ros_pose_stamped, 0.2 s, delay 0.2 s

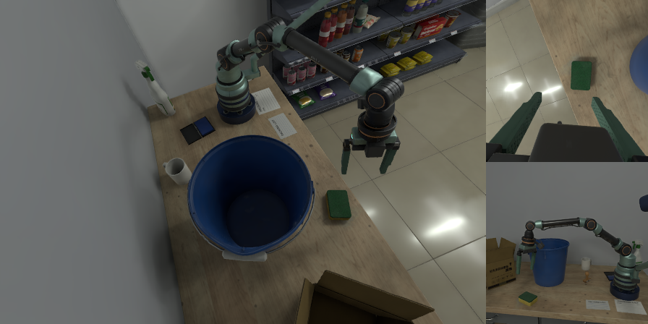R 539 252 1117, 16 7 -99, -35 -93 -12, 80. Camera 758 -50 1664, -53 1 -85, 24 96 -14
pose: {position: {x: 0.5390, y: 0.2519, z: 1.1168}, orientation: {x: -0.980, y: 0.181, z: -0.070, w: 0.050}}
gripper: {position: 0.0800}

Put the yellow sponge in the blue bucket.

pose: {position: {x: 0.5483, y: 0.2321, z: 1.0258}, orientation: {x: -0.988, y: 0.149, z: -0.023, w: 0.013}}
